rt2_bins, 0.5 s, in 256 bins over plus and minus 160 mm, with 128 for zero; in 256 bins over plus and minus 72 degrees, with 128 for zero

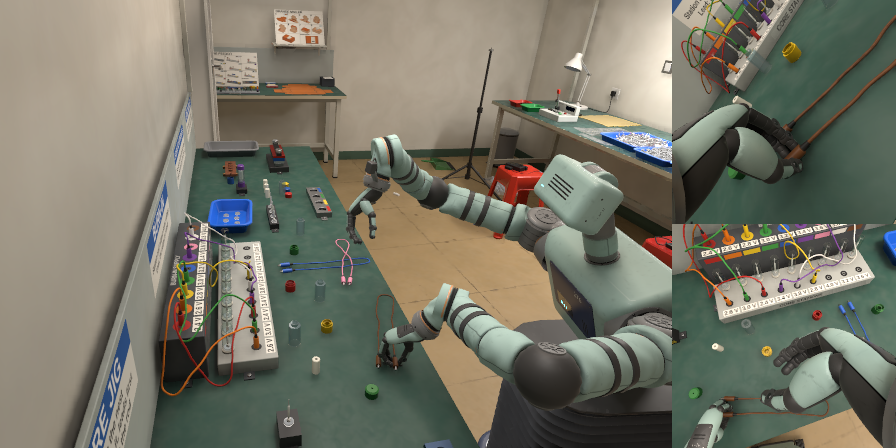R 649 -102 249, -16 68 -72, 69 -45 -57, 30, tips 13 18 105, 20 61 106, 5 60 106. L 579 51 12, 0 1 -100, -99 13 0, 8, tips 13 -27 104, 20 -48 105, 5 -47 105. Base. Camera 788 826 747, -7 -89 -45, -100 5 5

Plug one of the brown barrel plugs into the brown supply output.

0 128 130 126 128 128 128 163 128 128 128 128 128 128 128 128 128 128 128 136 128 128 128 255 128 125 127 128 129 128 128 129 128 128 128 128
